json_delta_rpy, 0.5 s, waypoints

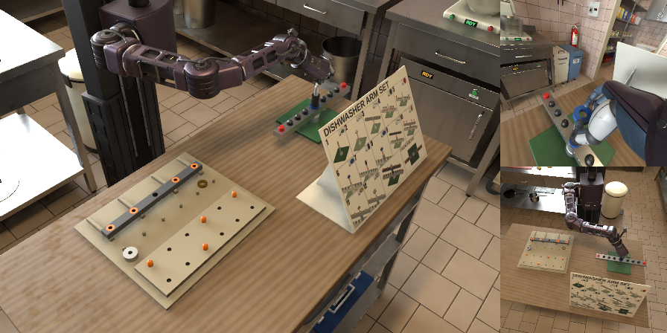R 567 212 173, -13 48 -87, 95 30 3, 16, tips 15 19 91, 14 57 92, 5 38 53, -9 36 47, -18 35 43. Base. Camera 987 -953 913, -36 64 -68, 86 51 1

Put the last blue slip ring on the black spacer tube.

{"arm": {"position": {"x": 1.0, "y": -1.7, "z": -8.0}, "rotation": {"roll": 0.7, "pitch": -0.4, "yaw": -0.4}, "grip": 0.15, "thumb": {"thumb_x": 0.0, "thumb_y": 1.5, "thumb_z": -1.5}, "index": {"index_x": 1.0, "index_y": -4.5, "index_z": -1.5}, "middle": {"middle_x": 0.0, "middle_y": -1.0, "middle_z": 2.0}, "ring": {"ring_x": 0.6, "ring_y": -0.4, "ring_z": 0.1}, "little": {"little_x": 0.1, "little_y": -0.3, "little_z": 0.6}}, "base": {"forward": -0.1, "left": -0.2, "turn_left": 0.0}}
